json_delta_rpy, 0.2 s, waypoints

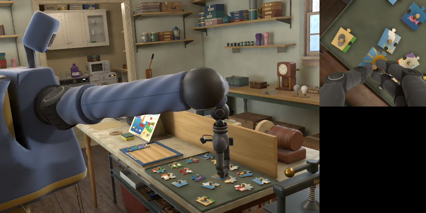R 605 -515 97, 1 1 -100, 85 52 2, 0, tips 0 -11 176, 15 15 178, -15 6 177. Base. Camera -373 -1386 656, 60 78 -20, 78 -62 -8

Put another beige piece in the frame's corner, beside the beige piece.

{"arm": {"position": {"x": 31.2, "y": 110.1, "z": 34.7}, "rotation": {"roll": -0.2, "pitch": 0.1, "yaw": 20.6}, "thumb": {"thumb_x": 0.0, "thumb_y": 4.1, "thumb_z": -1.6}, "index": {"index_x": 0.0, "index_y": -5.1, "index_z": -1.6}, "middle": {"middle_x": 0.0, "middle_y": 0.9, "middle_z": 0.2}}, "base": {"forward": 0.0, "left": 0.0, "turn_left": -0.1}}
